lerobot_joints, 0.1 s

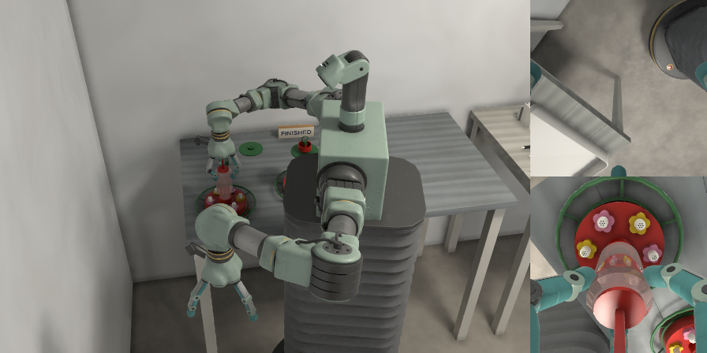R joints 61 52 -63 117 -148 125 -32, 432 -263 158, 1 0 -100, -67 -74 -1, 49, tips 0 -32 145, 29 17 146, -28 17 146. L joints 5 110 -1 128 -101 98 -84, 303 422 316, 0 0 -100, 0 -100 0, 142, tips 0 82 147, 71 -41 147, -71 -41 147. Torso joints 485. Base. Camera 95 1287 1352, 10 -79 -61, -99 -11 -2
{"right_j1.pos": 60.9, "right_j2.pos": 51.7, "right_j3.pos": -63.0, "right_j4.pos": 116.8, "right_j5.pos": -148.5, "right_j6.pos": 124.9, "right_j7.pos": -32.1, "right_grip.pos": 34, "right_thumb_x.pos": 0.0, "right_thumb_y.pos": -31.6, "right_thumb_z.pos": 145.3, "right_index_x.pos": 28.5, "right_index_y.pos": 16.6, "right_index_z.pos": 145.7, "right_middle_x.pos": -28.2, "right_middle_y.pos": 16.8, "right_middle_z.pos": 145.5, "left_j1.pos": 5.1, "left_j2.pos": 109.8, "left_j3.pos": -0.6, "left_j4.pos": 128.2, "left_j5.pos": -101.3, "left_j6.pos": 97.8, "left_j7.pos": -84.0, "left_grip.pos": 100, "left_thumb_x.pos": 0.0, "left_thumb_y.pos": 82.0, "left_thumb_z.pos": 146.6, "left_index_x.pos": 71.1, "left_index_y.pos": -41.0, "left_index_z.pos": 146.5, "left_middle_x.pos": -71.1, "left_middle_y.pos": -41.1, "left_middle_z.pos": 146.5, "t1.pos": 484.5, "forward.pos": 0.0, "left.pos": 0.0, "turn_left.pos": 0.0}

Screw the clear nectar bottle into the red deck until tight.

{"right_j1.pos": 59.5, "right_j2.pos": 51.3, "right_j3.pos": -61.4, "right_j4.pos": 117.1, "right_j5.pos": -150.3, "right_j6.pos": 126.7, "right_j7.pos": 1.2, "right_grip.pos": 24, "right_thumb_x.pos": 0.0, "right_thumb_y.pos": -12.1, "right_thumb_z.pos": 138.3, "right_index_x.pos": 1.6, "right_index_y.pos": 3.2, "right_index_z.pos": 133.7, "right_middle_x.pos": -1.7, "right_middle_y.pos": 3.1, "right_middle_z.pos": 133.6, "left_j1.pos": 5.1, "left_j2.pos": 109.8, "left_j3.pos": -0.5, "left_j4.pos": 128.2, "left_j5.pos": -101.3, "left_j6.pos": 97.9, "left_j7.pos": -84.0, "left_grip.pos": 100, "left_thumb_x.pos": 0.0, "left_thumb_y.pos": 82.0, "left_thumb_z.pos": 146.6, "left_index_x.pos": 71.1, "left_index_y.pos": -41.0, "left_index_z.pos": 146.5, "left_middle_x.pos": -71.1, "left_middle_y.pos": -41.1, "left_middle_z.pos": 146.5, "t1.pos": 484.4, "forward.pos": -0.1, "left.pos": 0.1, "turn_left.pos": 0.0}
